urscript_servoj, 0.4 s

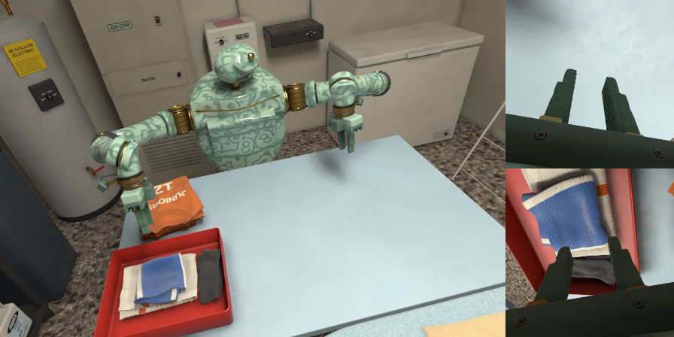R joints 123 51 -84 83 -130 117 83, 643 -340 979, 27 0 -96, -96 1 -27, 39. L joints 129 67 -83 121 151 -133 -147, 470 316 971, 14 6 -99, 93 33 15, 30. Torso joints 153. Base. Camera 1301 -85 1584, -80 7 -60, 18 98 -12
servoj([2.1468, 0.8951, -1.4649, 1.4508, -2.2738, 2.0366, 1.4491]) # right
rq_move(165) # right
servoj([2.2429, 1.1748, -1.4531, 2.1151, 2.6276, -2.3267, -2.5574]) # left
rq_move(186) # left
set_torso([0.153])
set_base([0.000, 0.000, 0.0000])

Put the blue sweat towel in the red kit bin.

servoj([2.1803, 0.8993, -1.4626, 1.4615, -2.2774, 2.0628, 1.4417]) # right
set_base([0.000, 0.000, 0.0001])
